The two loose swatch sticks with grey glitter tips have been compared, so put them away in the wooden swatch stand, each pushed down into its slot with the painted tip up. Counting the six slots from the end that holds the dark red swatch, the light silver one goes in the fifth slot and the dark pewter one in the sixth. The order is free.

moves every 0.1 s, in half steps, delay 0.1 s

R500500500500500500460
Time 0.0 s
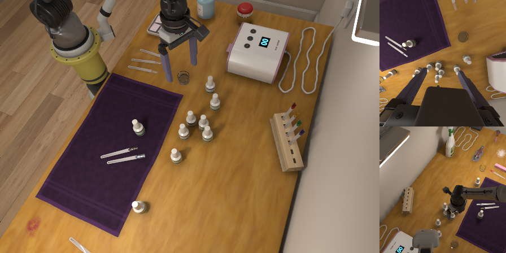C564 R484647364500599486573510568080e426547396

R497500493500502500460
R491498486500506500460
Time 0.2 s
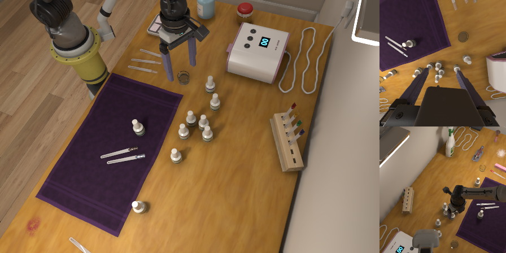C564 R483647363500599486573510568057e426547396

R485492475500514502461
R480484465497522504500
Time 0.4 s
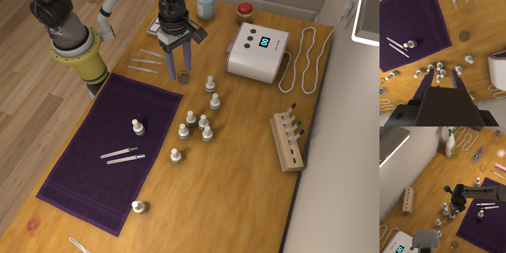C564 R482646361498599486576510564028e425547395

R479482463497530504500
R477482463497534504500
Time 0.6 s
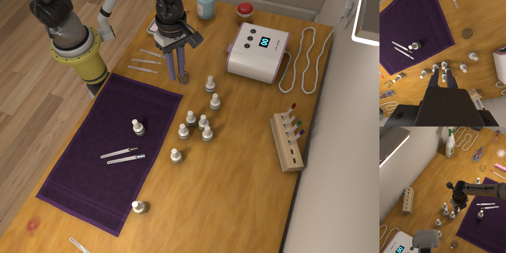C564 R479644356496599485582512555018e425546394

R477484463495536503500
R478488465495536503500
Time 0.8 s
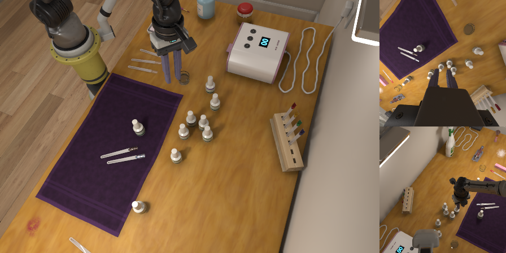C564 R477642352492599485589514543018e424546392

R478492467495536503500
R478494467495536503500
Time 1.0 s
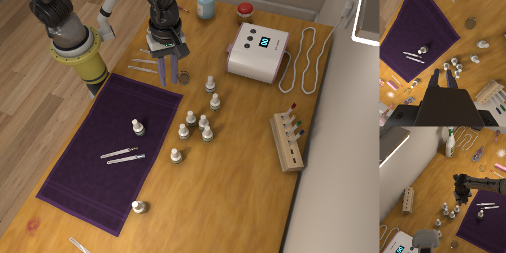C564 R474641349489598484594515530018e424547391

R480496469495536505500
R479498471493536505500
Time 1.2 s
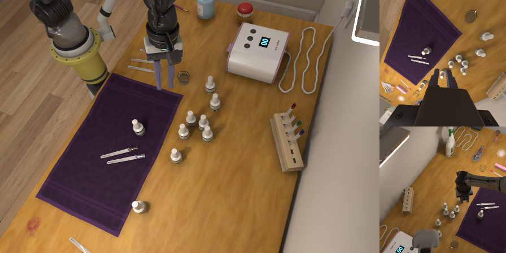C564 R472641345485598484597517517018e425548389

R479500471493536503500
R477504471493536503500
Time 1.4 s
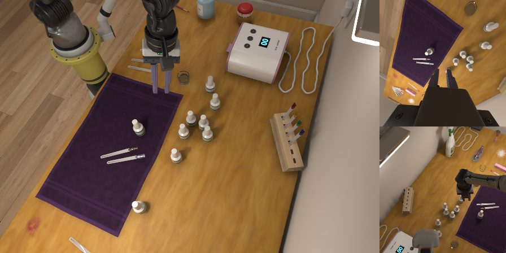C564 R470641342482597484598519503018e425548387

R477506471491534504500
R477508471491534504500
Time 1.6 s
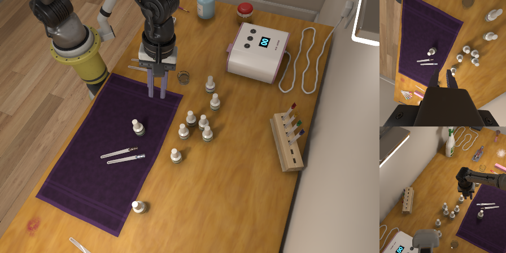C564 R467641339479596484597520489018e426549386

R477510473491536502500
R477512473491536502500
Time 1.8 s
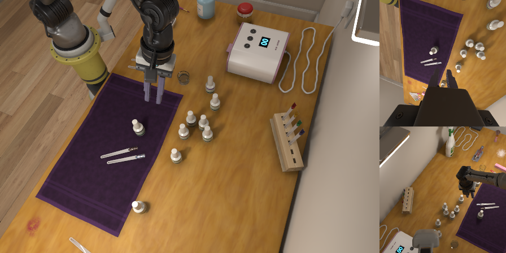C564 R464642336475596484595520475018e426550384

R477514473491534504500
R477518473491534504500
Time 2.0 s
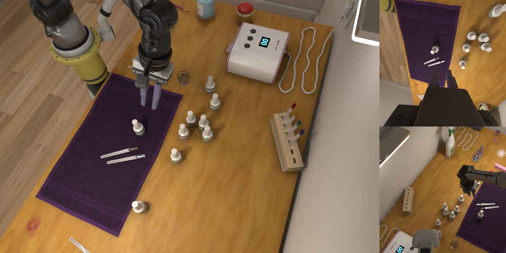C564 R462644333472595484590521462018e427551382

R476520475489534504500
R474522475489534504500
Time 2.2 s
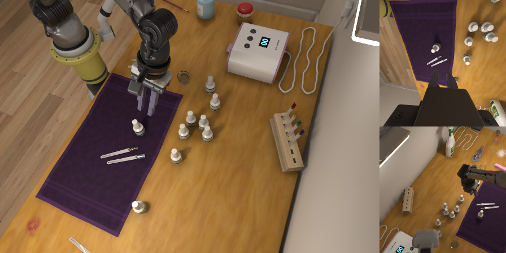C564 R459646330468594485584520450018e428553380

R474524475489534504500
R474528475489534504500
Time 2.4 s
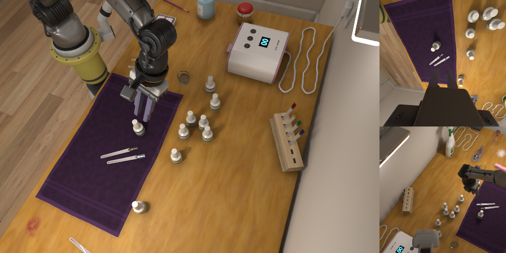C564 R456649328465593485577519439018e429555377

R474530475487534504500
R474534476487534504500
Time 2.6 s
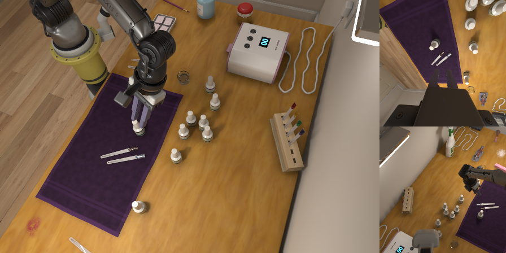C564 R454652325462591486568517428018e430557374

R474538476487534504500
R472544476487534504500
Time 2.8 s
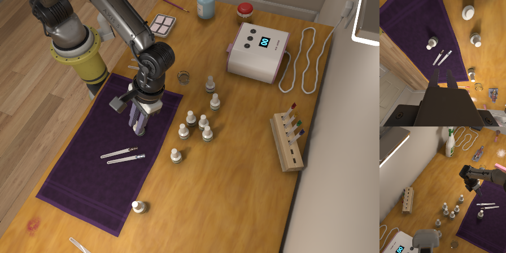C564 R451656322459590487557514419018e431560371

R472548478487532505500
R469554480485532505500
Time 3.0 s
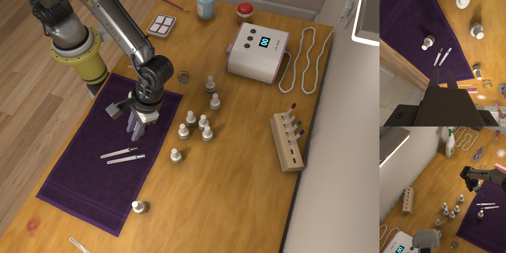C564 R447661320455589488546511412018e433563368

R467564483485532503500
R466574485485532503500
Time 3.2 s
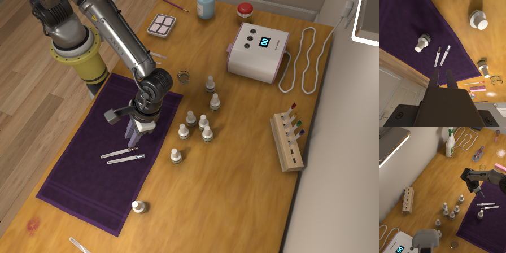C564 R444668318453587488535507407018e434567365

R470576488487528504500
R479570494491520502500
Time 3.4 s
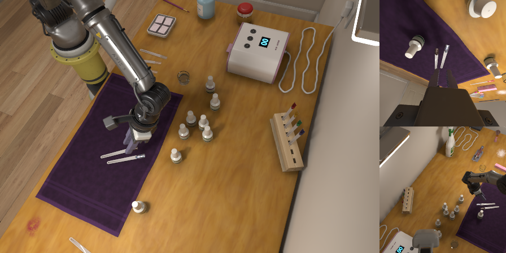C564 R440677316450586490524502403018e435572361

R486554497494512501500
R492534500
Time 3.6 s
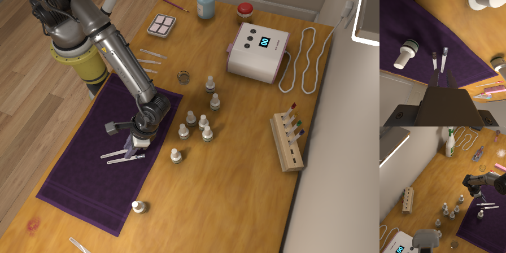C564 R439683316449585490519500402018e436576359

R498518500
R500506500500500500500
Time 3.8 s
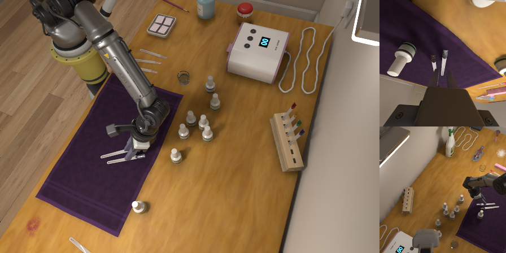C564 R438685316449585490519500402018e437578358

hold
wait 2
R500500500
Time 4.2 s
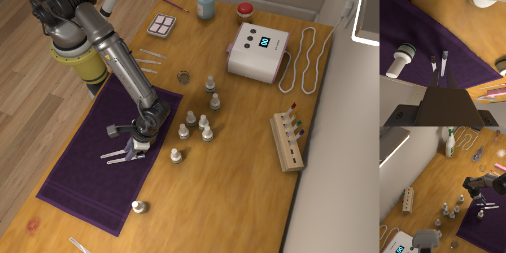C564 R438685316449585490519500402018e437578358

R500506500
R498510498
R498516498
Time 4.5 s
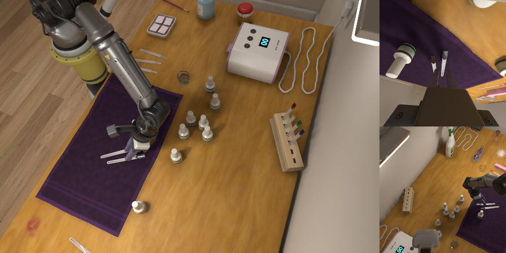C564 R438686316449585490519500402018e437578358

R498522498
R498522498
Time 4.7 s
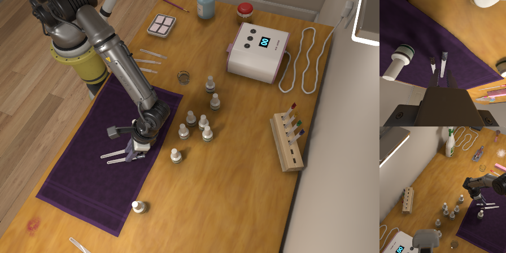C564 R438688316449585490519500402018e438580357

R498518500
R500512500
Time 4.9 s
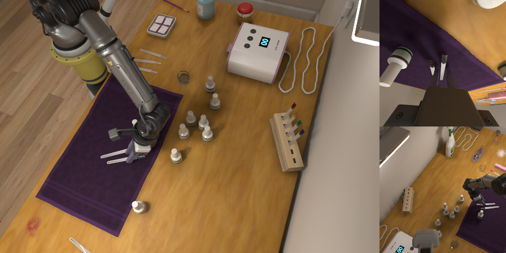C564 R438690316449585490519500402018e438581356

R500506500
R500502500
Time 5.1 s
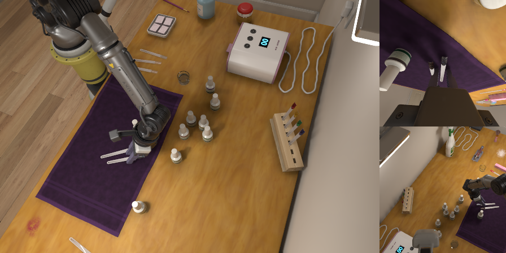C564 R438691316449585490519500402018e438582356

R500502500500500500490
hold
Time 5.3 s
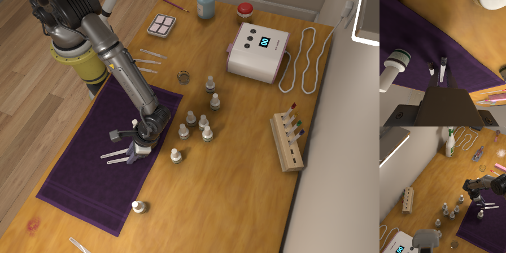C564 R438692316449585490519500402018e438582356

hold
R500500500500500500496
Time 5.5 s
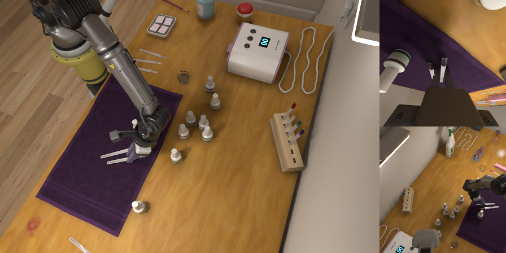C564 R438692316449585490519500402010e438582356

hold
hold
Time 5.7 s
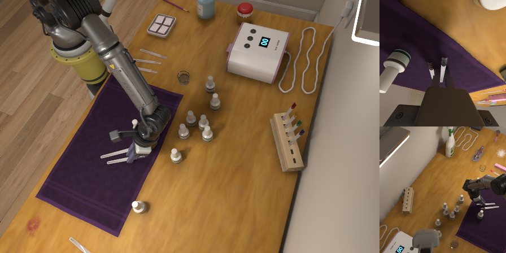C564 R438692316449585490519500402010e438582356

R502488500500500498504
R508472500501502496500
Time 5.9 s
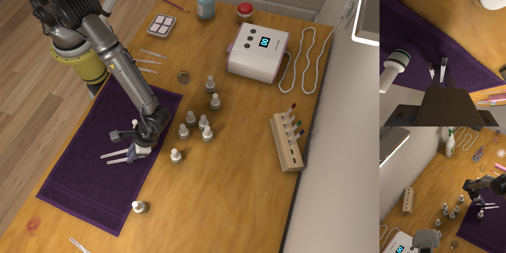C564 R438691316449586490519500402010e438581356

R522450500502504488500
R540432502504506480500
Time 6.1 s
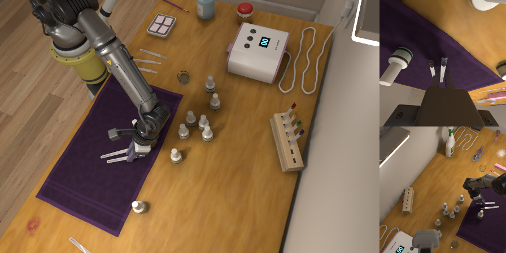C564 R440686316453588491518500402010e436577358

R556424503505506473500
R568426505507506467500
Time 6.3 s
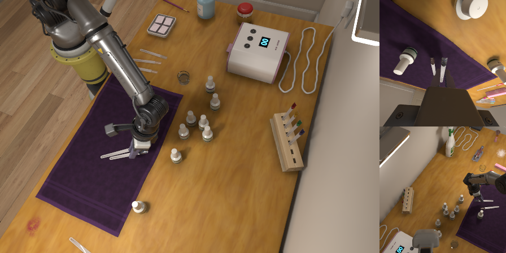C564 R446678316461592494515500401010e434571360

R578432505505504462500
R583438504504502462500
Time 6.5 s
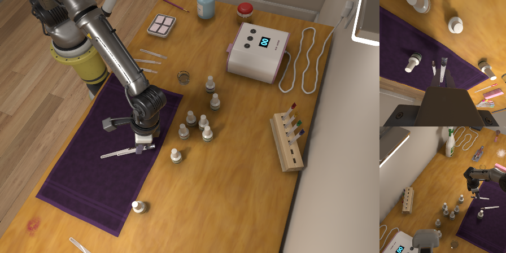C564 R455670316475597496514500401010e431566363

R587444503503502464500
R591448502503502464500
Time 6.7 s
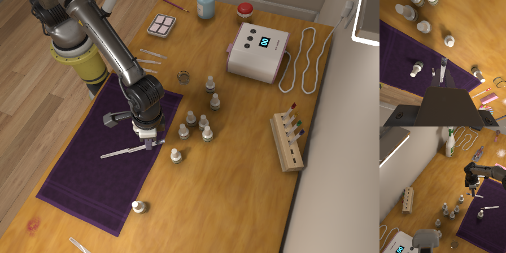C564 R464664317488599497513499401010e430563365

R597452503504500462500
R602454502504498462500
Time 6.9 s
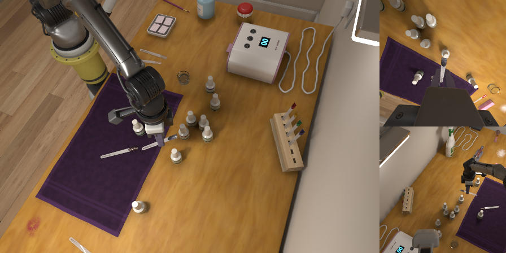C564 R475658317502600498512498401010e429562366

R606460501504498462500
R610466500504500462500
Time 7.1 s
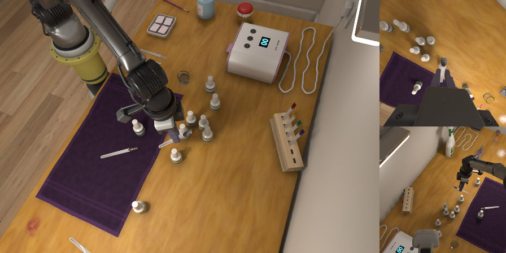C564 R486654317516599500513497401010e430562366

R612470500503500464500
R614478500503498464500
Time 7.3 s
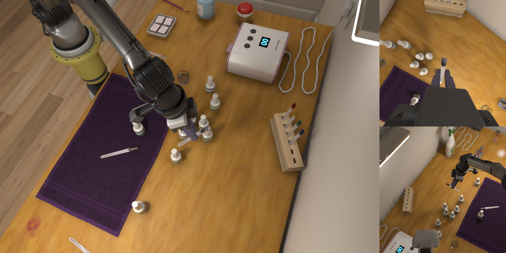C564 R499650317529596501512497401010e433564365

R616486501503498464500
R614492500505500466500
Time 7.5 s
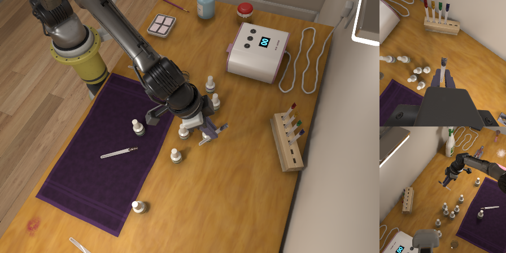C564 R511649317542591502513496401010e436568364

R614500500507500467500
R614508500507500467500
